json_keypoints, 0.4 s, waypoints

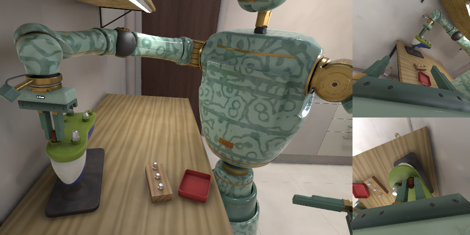R 639 -232 223, 0 0 -100, 64 -77 0, 17. L 457 302 201, 39 -91 -15, -81 -42 40, 110. Base. Camera 781 278 497, -70 -59 -41, -67 74 8
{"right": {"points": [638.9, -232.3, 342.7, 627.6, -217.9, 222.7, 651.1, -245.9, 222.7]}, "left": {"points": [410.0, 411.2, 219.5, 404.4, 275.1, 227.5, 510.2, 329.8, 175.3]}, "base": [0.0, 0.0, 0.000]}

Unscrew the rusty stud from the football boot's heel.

{"right": {"points": [637.9, -231.9, 344.2, 628.9, -232.0, 224.1, 648.9, -232.2, 224.3]}, "left": {"points": [409.4, 411.0, 219.7, 403.9, 274.9, 227.7, 509.7, 329.6, 175.6]}}
